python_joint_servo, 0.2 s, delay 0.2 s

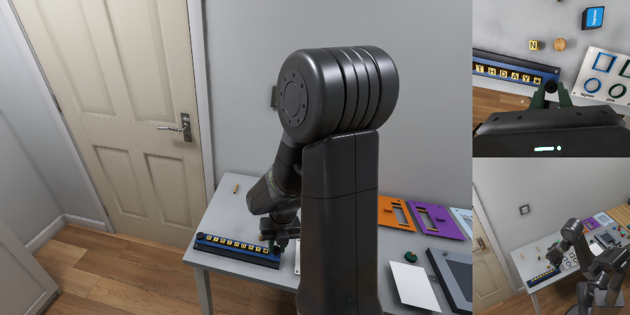R joints -61 33 112 0 34 -167, 290 282 865, 0 0 -100, 75 -67 0, 25. Torso joints 447. Base. Camera -107 64 1506, 58 58 -57, 71 -71 0
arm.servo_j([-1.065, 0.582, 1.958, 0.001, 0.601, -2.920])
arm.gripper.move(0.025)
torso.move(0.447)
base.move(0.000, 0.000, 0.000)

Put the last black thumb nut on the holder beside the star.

arm.servo_j([-1.065, 0.598, 1.961, 0.001, 0.581, -2.920])
arm.gripper.move(0.000)
